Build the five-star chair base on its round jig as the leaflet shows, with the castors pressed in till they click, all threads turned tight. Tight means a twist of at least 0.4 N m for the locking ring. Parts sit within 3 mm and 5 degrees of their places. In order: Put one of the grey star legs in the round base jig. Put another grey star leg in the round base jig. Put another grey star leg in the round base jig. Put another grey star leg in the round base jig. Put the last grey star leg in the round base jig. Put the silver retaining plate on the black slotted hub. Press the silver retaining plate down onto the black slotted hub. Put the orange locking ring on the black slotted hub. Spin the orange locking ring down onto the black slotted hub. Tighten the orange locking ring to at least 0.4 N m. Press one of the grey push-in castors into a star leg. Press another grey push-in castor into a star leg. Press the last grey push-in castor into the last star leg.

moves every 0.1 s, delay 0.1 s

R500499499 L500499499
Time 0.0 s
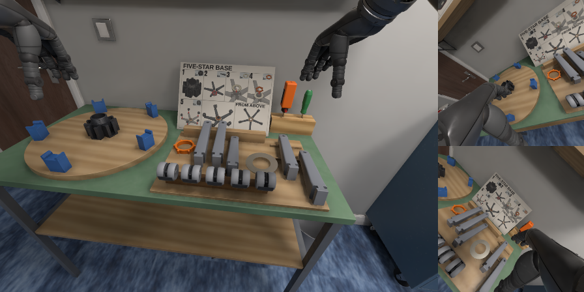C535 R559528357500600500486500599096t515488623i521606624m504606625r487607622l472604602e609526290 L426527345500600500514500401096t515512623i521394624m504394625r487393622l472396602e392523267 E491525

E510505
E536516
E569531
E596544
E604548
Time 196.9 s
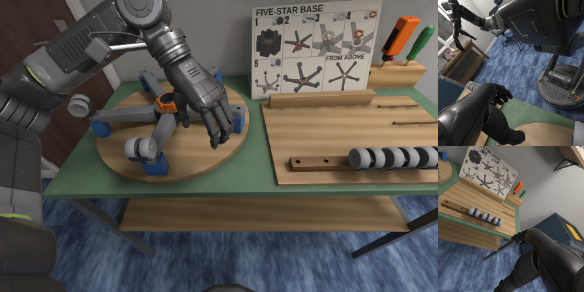C548 R610544257500600500537500593096t515488623i521606624m504606625r487607622l472604602e630546182 L493567325497600503430495571072t515497625i521410626m504410626r487409622l473411609e412545322 E522539

L534508502500520500500e542499518
L534509502500520499500e545502517
L527513502500517499500e535505512
L515520501500510500500
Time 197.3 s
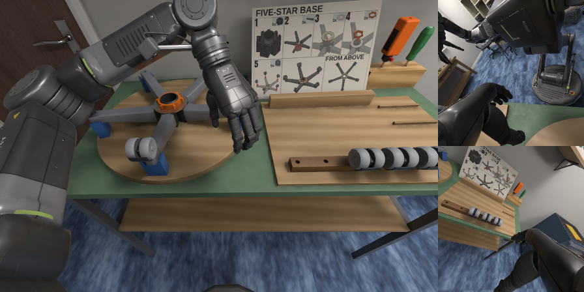C548 R610544257500600500537500593096t515488623i521606624m504606625r487607622l472604602e630546182 L506571326498600503450496587072t515497625i521410626m504410626r487409622l473411609e428545328 E522539

L505520500501504500500
L500511499
hold
L499499499
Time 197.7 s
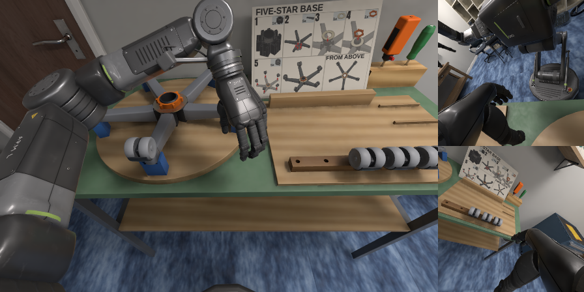C548 R609544256500600500537500593096t515488623i521606624m504606625r487607622l472604602e630546182 L507576326498600504453495588072t515497625i521410626m504410626r487409622l473411609e429547328 E522539

hold
hold
hold
L498499499
L497499499
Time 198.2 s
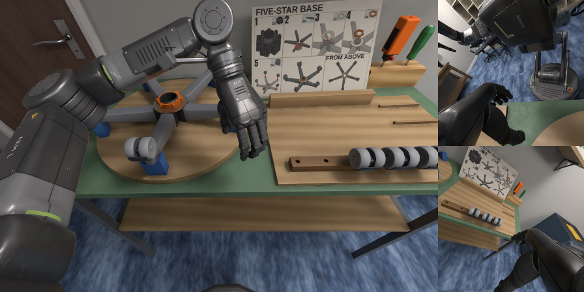C548 R609544256500600500537500593096t515488623i521606624m504606625r487607622l472604602e630546182 L507576326498600504453495588072t515497625i521410626m504410626r487409622l473411609e429547328 E522539

hold
hold
hold
B500500499
B504498492
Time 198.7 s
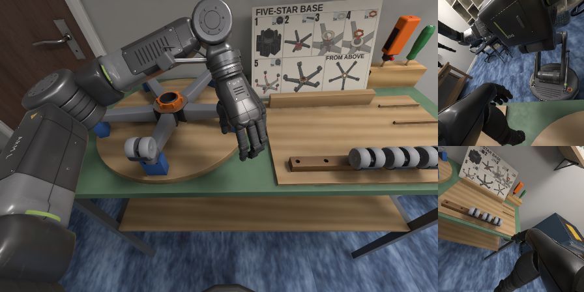C548 R609544256500600500537500593096t515488623i521606624m504606625r487607622l472604602e630546182 L507576326498600504453495588072t515497625i521410626m504410626r487409622l473411609e429547328 E522539

B510494479
B517489464
B523484450
B528480438
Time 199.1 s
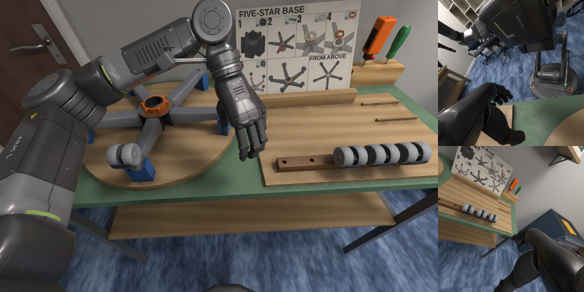C548 R610544256500600500537499593096t515488623i521606624m504606625r487607622l472604602e631546182 L507576326498600504453495588072t515497625i521410626m504410626r487409622l473411609e430547329 E522539

L502499500 B532477429
B534476424
B535476423
B534477426
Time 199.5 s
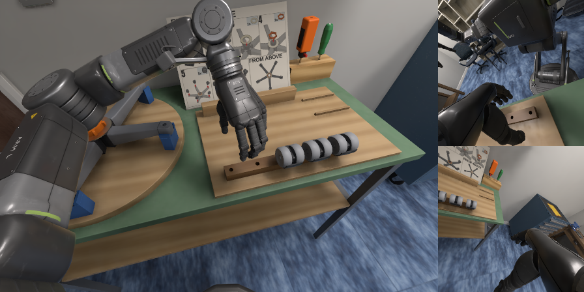C548 R609544256500600500537500593096t515488623i521606624m504606625r487607622l472604602e630546181 L507576325498600504453495588072t515497625i521410626m504410626r487409622l473411609e429547328 E522539

B532478431
B528481438
B523484449
B516489463
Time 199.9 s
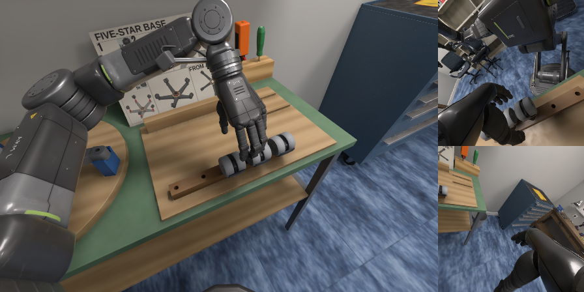C548 R609544256500600500537500593096t515488623i521606624m504606625r487607622l472604602e630546181 L507576325498600504453495588072t515497625i521410626m504410626r487409622l473411609e428547328 E522539

B509494479
hold
hold
hold
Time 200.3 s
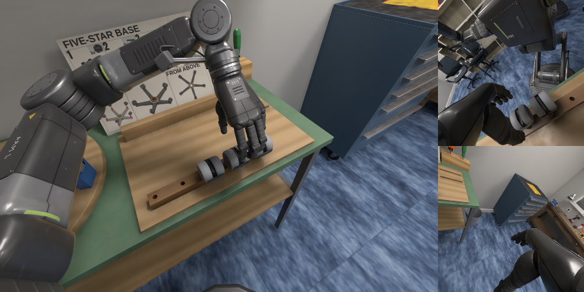C548 R609544256500600501537499593096t515488623i521606624m504606625r487607622l472604602e630546182 L507575325498600504453495588072t515497625i521410626m504410626r487409622l473411609e428547328 E522539

hold
hold
hold
hold
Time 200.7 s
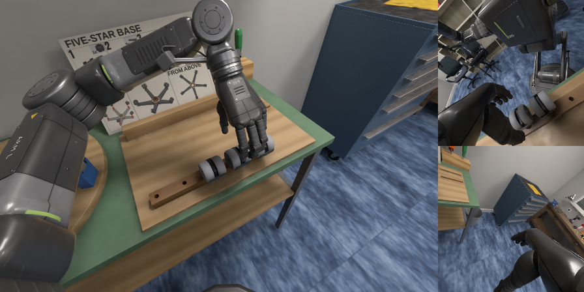C548 R609544256500600500537500593096t515488623i521606624m504606625r487607622l472604602e630546182 L507576325498600504453495588072t515497625i521410626m504410626r487409622l473411609e429547328 E522539

hold
L500507500
L502516502
L502524501
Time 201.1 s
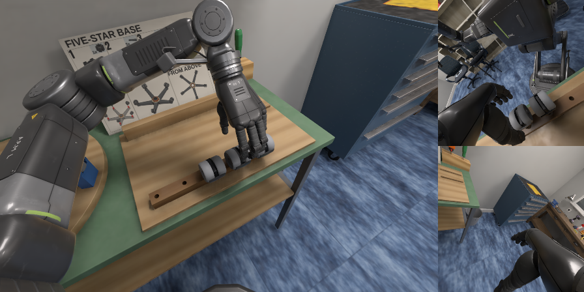C548 R609544256500600500537500593096t515488623i521606624m504606625r487607622l472604602e630546182 L507577326498600504453495588072t515497625i521410626m504410626r487409622l473411609e429547328 E522539

L501525501
L499524499
L499521499
L499512499
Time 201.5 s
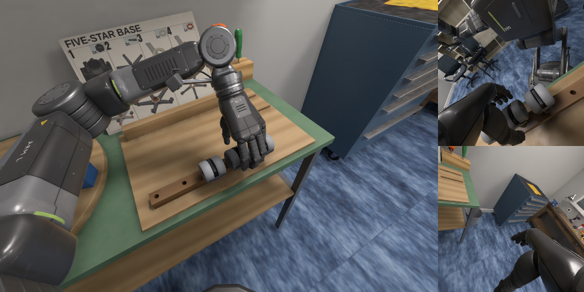C548 R610544256500600500537500593096t515488623i521606624m504606625r487607622l472604602e630546182 L508588326498600504453495588072t515497625i521410626m504410626r487409622l473411609e429553328 E522539

hold
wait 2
Lt500496500i500504500m500505500r500504500l499503500
Ll499503500
Lt500496500i500504500m500505500r500504500l499502500
